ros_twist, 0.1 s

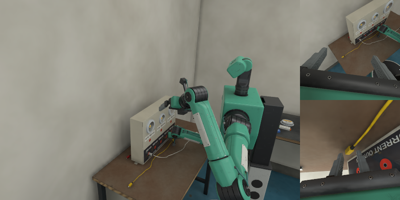R 499 -292 27, 21 -64 -74, 95 32 -1, 32. L 389 386 615, 56 -54 -63, -81 -54 -25, 110. Camera 206 1312 1048, 28 -88 -38, -95 -31 1

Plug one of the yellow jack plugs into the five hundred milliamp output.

right_twist: {linear: {x: 0.002, y: -0.006, z: -0.048}, angular: {x: 0.00, y: 0.00, z: 0.00}}
right_gripper: {position: 0.032}
left_twist: {linear: {x: -0.007, y: 0.003, z: 0.001}, angular: {x: 0.00, y: 0.00, z: 0.00}}
left_gripper: {position: 0.110}
